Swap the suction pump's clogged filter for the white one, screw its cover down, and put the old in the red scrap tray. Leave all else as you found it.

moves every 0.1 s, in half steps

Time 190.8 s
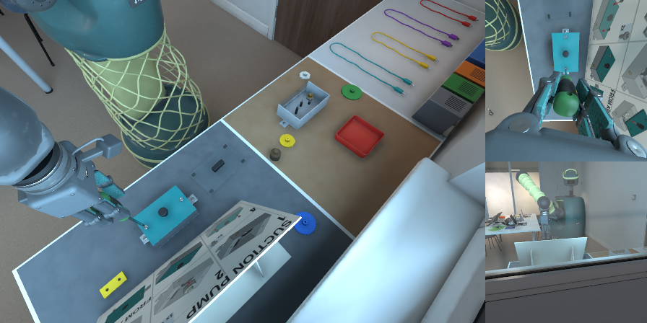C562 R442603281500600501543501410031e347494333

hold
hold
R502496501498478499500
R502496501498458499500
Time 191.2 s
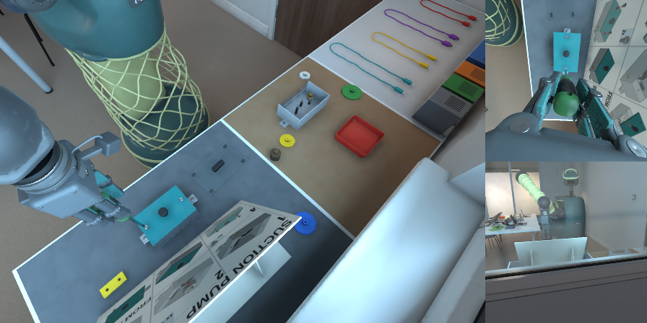C562 R442602280500600500552500415031e346494332

R500498500500454500500
R498500499499456502500
R502498501500472500500
hold
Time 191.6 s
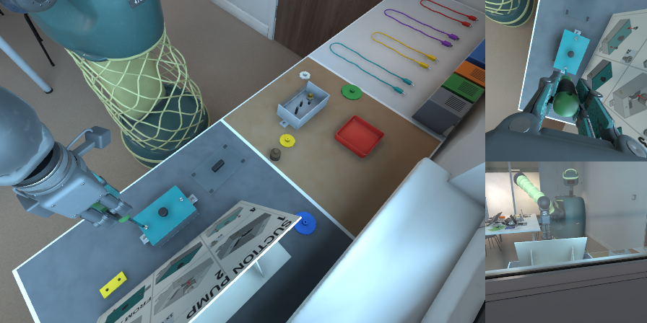C562 R442603280500600501572500431031e343498330

hold
R499498502
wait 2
R499504502
R501510502
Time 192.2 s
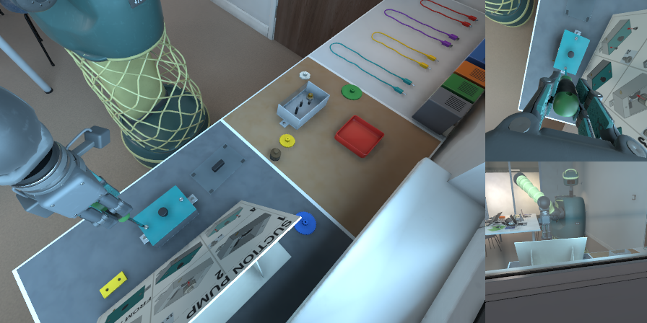C562 R442603280500600501572500431031e343498329

R501516502
R499514502500504500500e502506494
R499508502500528500500e510494503
R499502502500556500500e522476517
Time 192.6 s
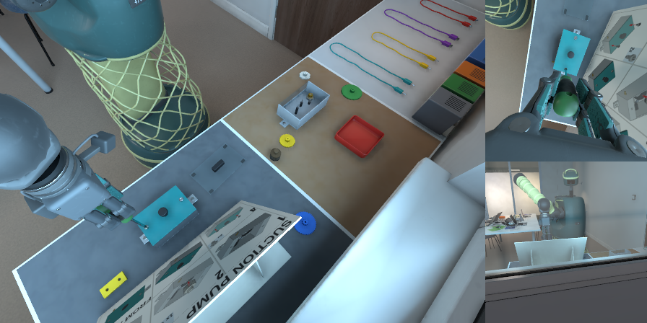C562 R442606280500600501566501425031e344498329

R499500502499582502500
R499500502499598502500
R500500500499606502500e556452543
R500502500499608502500
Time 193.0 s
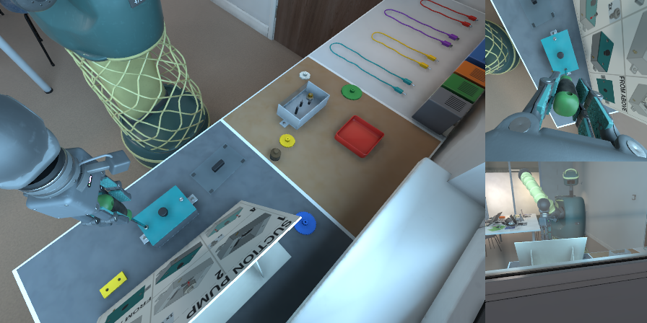C562 R442606280501600501502501400031e353489337

R500502500499608504500
R499502502497608503500
R499502502498608501500e572462552
R498502501498608501500
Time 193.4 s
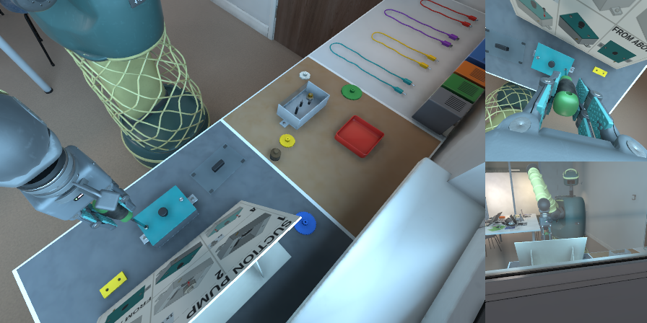C562 R442606281501600500428501431031e368480347

R498502501499608502500
R499504502499608504500
R501504504498608506500
R501504504499608504500
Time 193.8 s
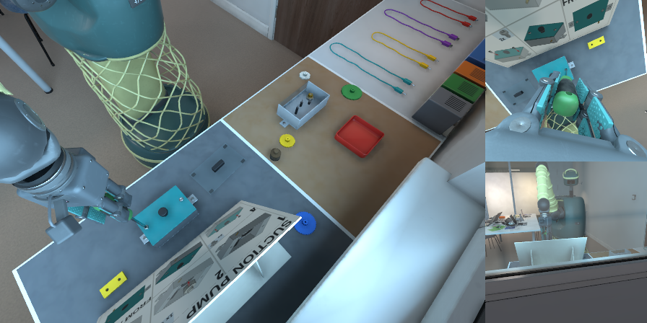C562 R441606281502600500400502505031e385475359

R499504502499608504500e591496551
R499504502499608504500
R499506502501608504500
R501506504501608504500
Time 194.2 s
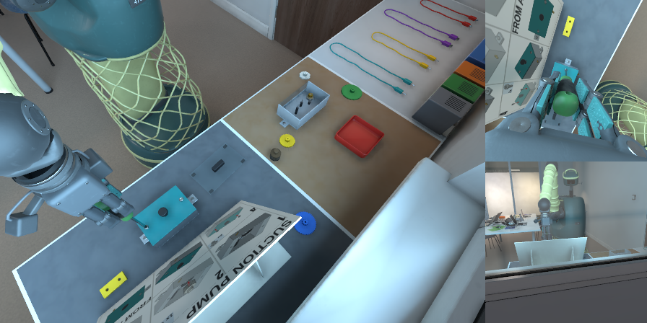C562 R441605281501600499436502577031e403475370

R501506504501608502500
R501506504499608502500
R501506502501608502500
R503508503501600502500
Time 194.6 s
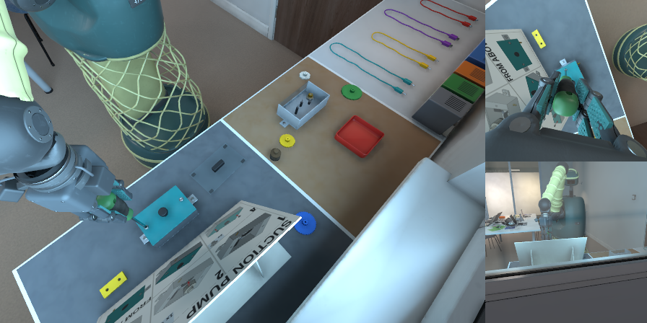C562 R441605282500600499513501599031e423480380

R503506503499562502500
R501506502499522504500
hold
hold
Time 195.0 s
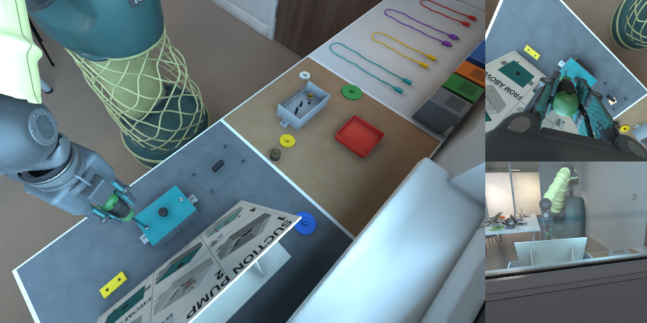C562 R442605282499600499541501591031e430483383

R499500502
R499492502499494502500
R499488502499472502500
R498486499502444501500
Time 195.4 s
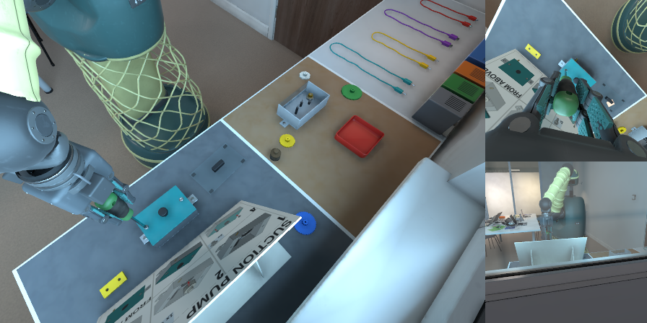C562 R442604282499600499532502595031e429482383

R496490499502416501500e423466463
R497496497502394499500e405466454
R499498498501386498500
R501498498501386498500
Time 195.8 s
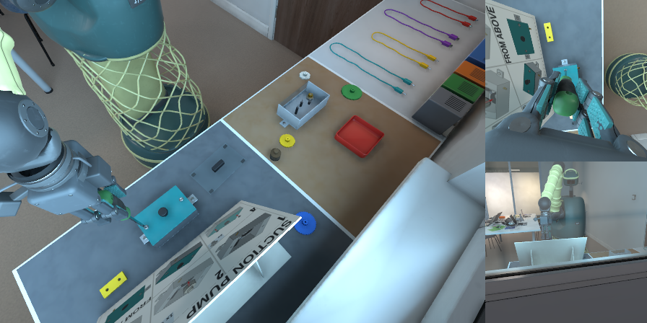C562 R441603281500600499460501592031e411475375

R501496498500386500500
R501498496500384500500
R501498498500384500500e403498441
R501498498500384500500
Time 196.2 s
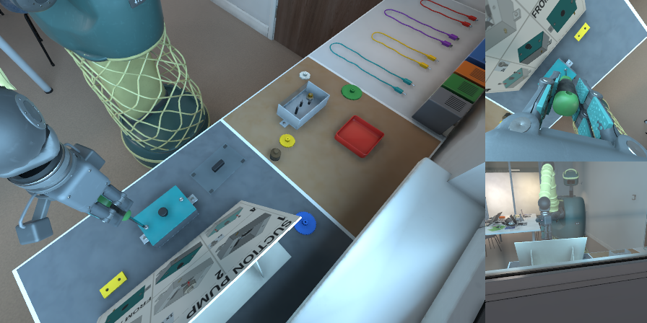C562 R441603281500600499404500529031e391474363

R502496499501384498500
R502498501502386501500
R502498501500386500500
R504500501500384500500e415534442
